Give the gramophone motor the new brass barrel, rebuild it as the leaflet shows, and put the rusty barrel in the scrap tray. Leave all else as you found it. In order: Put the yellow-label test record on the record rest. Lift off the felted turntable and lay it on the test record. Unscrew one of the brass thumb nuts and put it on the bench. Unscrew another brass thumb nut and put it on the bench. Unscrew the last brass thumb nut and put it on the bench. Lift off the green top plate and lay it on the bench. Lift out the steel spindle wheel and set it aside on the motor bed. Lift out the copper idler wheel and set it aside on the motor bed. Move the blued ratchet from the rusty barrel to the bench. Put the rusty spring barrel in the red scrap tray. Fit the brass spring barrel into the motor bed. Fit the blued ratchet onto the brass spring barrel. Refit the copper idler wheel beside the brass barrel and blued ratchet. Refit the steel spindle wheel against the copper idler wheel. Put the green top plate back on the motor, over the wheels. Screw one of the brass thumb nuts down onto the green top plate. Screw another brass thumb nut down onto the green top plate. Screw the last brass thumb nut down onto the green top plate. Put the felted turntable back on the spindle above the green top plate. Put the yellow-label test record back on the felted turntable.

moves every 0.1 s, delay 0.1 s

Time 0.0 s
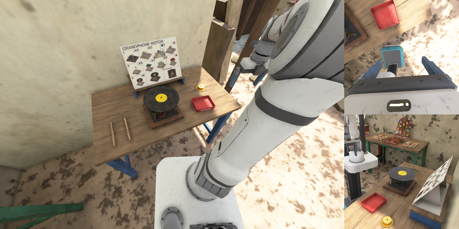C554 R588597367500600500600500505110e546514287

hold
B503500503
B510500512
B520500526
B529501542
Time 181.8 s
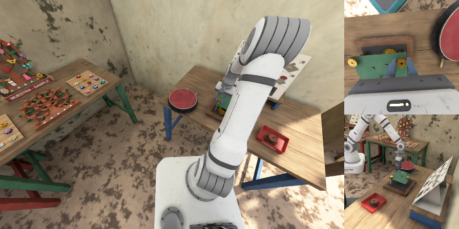C554 R582651390500600500416500555026e557531324

R500508500
R500511500
R500512500
R500510500
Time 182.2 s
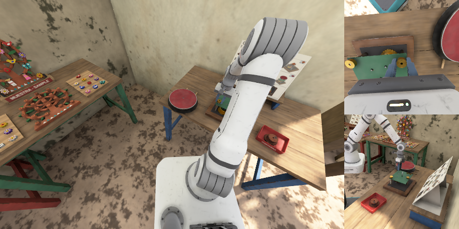C554 R582654390500600500416500555026e558532325

R499507500
R499503500
hold
hold
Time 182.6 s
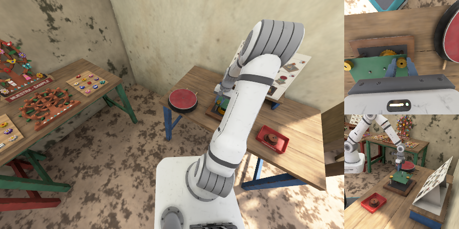C554 R582657390500600500416500555026e558533327

R499502499500523500500
R499502499500542500510
R499502499499535500509
hold
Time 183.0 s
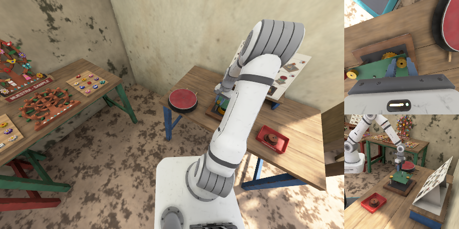C554 R582657390500600501435500576026e558533327

R500501501500503500500
R499499500
R492499499
R484499499
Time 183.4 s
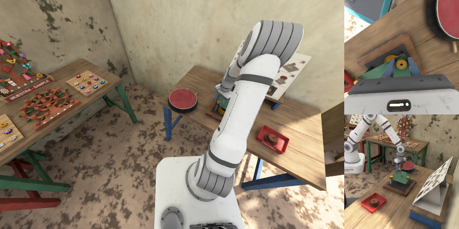C554 R581657390500600500446500584035e558534327

R481500503
R483500510
R488500518
R495500521
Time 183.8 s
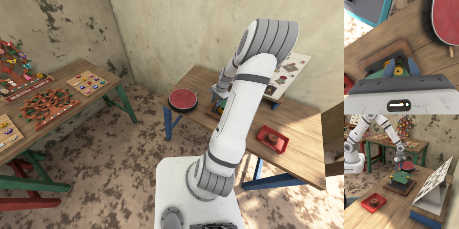C554 R575657391500600499446501584036e555533328

R505499518
R514499516
R520499513
R522499507
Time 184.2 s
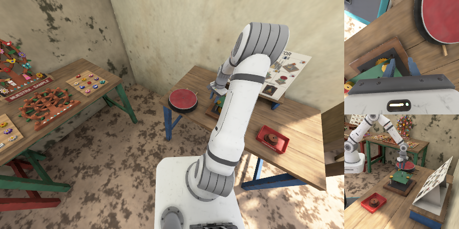C554 R575657397500600500446500584035e556536331

R519499499
R518499490
R514499482
R506499478
